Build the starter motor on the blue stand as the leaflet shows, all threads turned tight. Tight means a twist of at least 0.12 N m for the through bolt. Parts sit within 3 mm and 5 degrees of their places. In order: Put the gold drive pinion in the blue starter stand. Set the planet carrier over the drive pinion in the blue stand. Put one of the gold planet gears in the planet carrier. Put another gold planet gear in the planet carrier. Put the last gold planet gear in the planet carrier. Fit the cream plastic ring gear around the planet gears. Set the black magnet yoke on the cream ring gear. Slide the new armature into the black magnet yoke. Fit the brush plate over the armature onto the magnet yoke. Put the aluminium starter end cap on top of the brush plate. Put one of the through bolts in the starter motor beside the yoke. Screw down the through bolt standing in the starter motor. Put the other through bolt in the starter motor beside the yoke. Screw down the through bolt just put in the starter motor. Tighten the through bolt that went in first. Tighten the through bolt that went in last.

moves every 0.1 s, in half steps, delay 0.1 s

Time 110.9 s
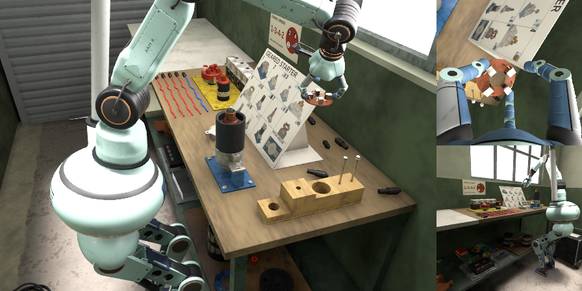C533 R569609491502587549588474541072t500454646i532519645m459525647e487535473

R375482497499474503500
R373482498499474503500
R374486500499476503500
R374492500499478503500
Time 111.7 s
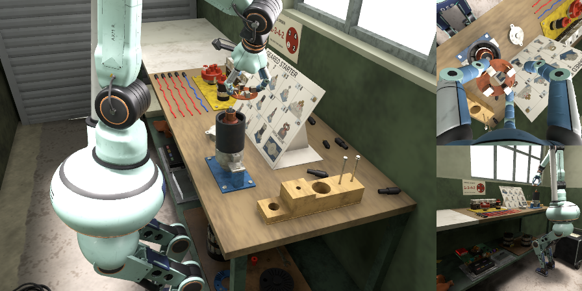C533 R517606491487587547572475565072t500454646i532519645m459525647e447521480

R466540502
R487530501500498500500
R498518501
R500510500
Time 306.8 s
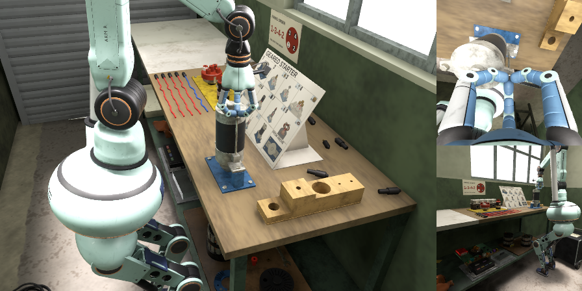C533 R514623474500600500497500400005t500490634i509506633m491504634e437520479

R500500500t500495500i505503500m495503500
Ri503502500
Rt500499499i501500499m499502499
hold
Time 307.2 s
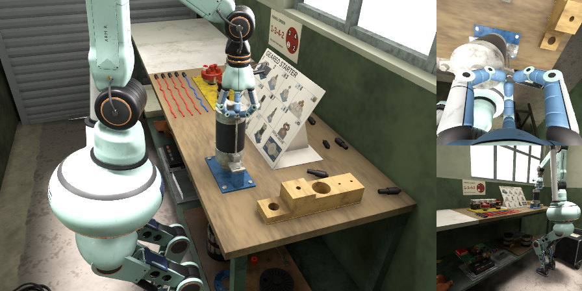C533 R514623474500600500497500400013t500485634i512508633m487506634e437520479

hold
hold
R500500500500474500500
R500500500498428501500
R500500500498396501500
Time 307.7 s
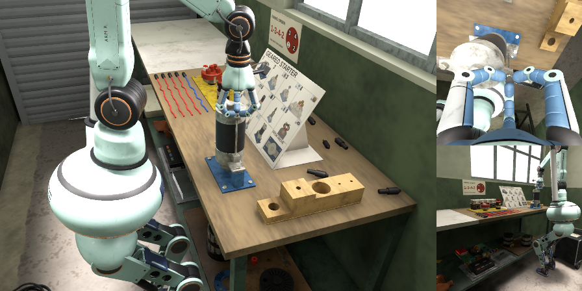C533 R514623474500600500505500400014t500485633i513508632m487508633e437520479

R500500500500386500500
R500502500501410502500t500505500i496497500m505497500
R500504500500456500500
R502502499500488500500t500505500
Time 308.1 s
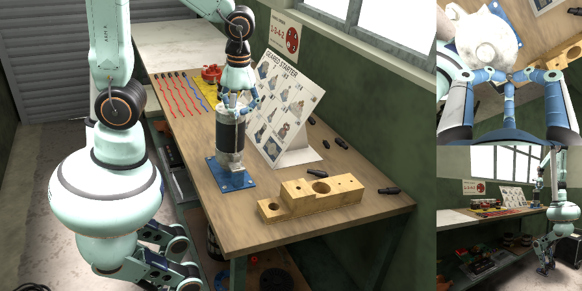C533 R514623474500600500567500426014t500485633i512508632m487508633e437520478

R500500500t500505500i496497500m505497500
Rt500499500i496498500m501500500
Rt500503497i496498497m505497496
Ri495497496
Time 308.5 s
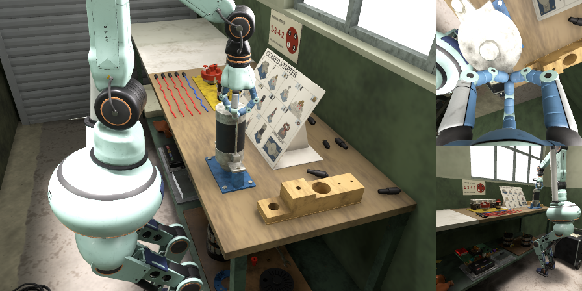C533 R514623474500600500575500434004t500490634i509505634m491505634e437520478

hold
Rt500504498i495497496m506497496
Rt500505497i494497495m507496495
Ri493496495
R499500498t500506496i492496494m508495494
hold
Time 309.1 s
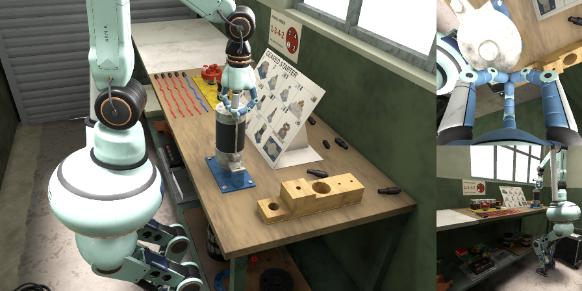C533 R514623474500600500575500433004t500489633i509505633m492505633e438520478

Rt500507496i491495493m509494493
Rt500507495i490495492m510494492
hold
Rt500509494i489494491m511493491
hold
R500500500500502500500i488493490m513492490
R500500500500506500500t500510493i487493489m513492489
R499500498500508500500i486492488m514491488
R500500500500508500500t500511492
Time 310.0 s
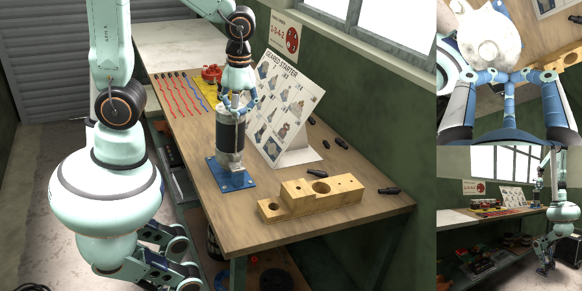C533 R514623474500600500573500432004t500490633i509505633m492505633e438520478

R500500500500508500500i485492487m515491487
R500500500500508500500t500512491i484492486m515490486
R500500500500508500500
R500500500500510500500t500513490i482491484m516489484
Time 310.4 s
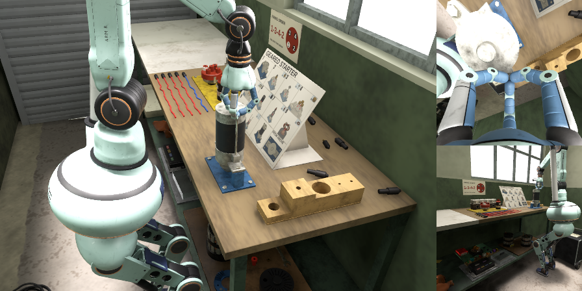C533 R514623474500600500569500428004t500490633i509505633m492505633e438520478

R500500500500508500500
R500500500500506500500t500514489i481491483m517488483
hold
R500500500500504500500t500515488i480490481m518487481
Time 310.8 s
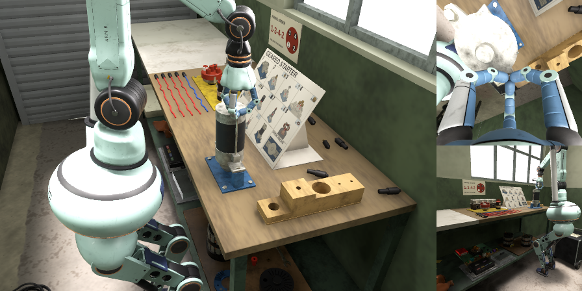C533 R514623474500600500566500425004t500490633i510505633m492506633e438520478

R500500500500504500500
R500500500500504500500t500516487i478490480m519487480
R500500500500504500500
R500500500500504500500t500517486i477489478m520486478
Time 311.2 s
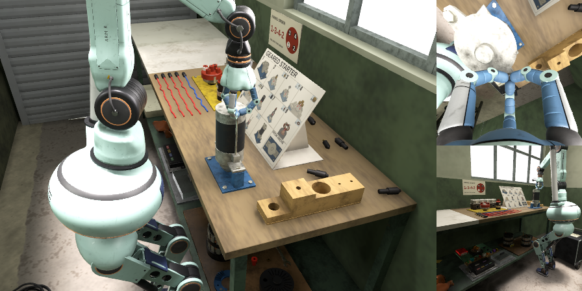C533 R514623474500600500564500423005t500490633i510505633m492506633e437520479

R500500500500504500500
R500500500500504500500i476489476m521485477
R500500500500504500500
R500500500500504500500
